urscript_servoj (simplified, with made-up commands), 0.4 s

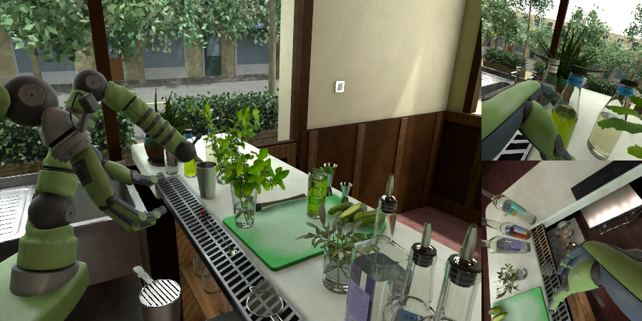R joints 3 12 52 103 137 -56 -22, 540 57 292, 43 76 -48, 29 -62 -73, 52, tips 15 8 146, 23 75 144, 6 75 143. L joints 101 8 53 119 76 -78 7, 228 826 89, 5 79 -61, 92 -27 -27, 108, tips 15 21 143, 23 -102 144, 6 -102 144. Torso joints 514. Camera 869 -441 548, -30 90 -32, 95 31 -1
right: servoj([0.0571, 0.2158, 0.9147, 1.8041, 2.3902, -0.9823, -0.3801])
right: rq_move(143)
right: set_thumb([0.015, 0.008, 0.146])
right: set_index([0.023, 0.075, 0.144])
right: set_middle([0.006, 0.075, 0.143])
left: servoj([1.7692, 0.1441, 0.9253, 2.0795, 1.3301, -1.3571, 0.1184])
left: rq_move(21)
left: set_thumb([0.015, 0.021, 0.143])
left: set_index([0.023, -0.102, 0.144])
left: set_middle([0.006, -0.102, 0.144])
set_torso([0.514])

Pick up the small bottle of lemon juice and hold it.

right: servoj([0.0615, 0.2142, 0.9162, 1.8048, 2.3987, -0.9775, -0.3826])
right: set_thumb([0.015, 0.007, 0.146])
right: set_index([0.024, 0.075, 0.144])
left: servoj([1.8042, 0.1704, 0.9679, 2.0721, 1.3109, -1.3749, 0.1184])
left: rq_move(33)
left: set_thumb([0.015, 0.017, 0.143])
left: set_index([0.023, -0.099, 0.144])
left: set_middle([0.006, -0.100, 0.144])
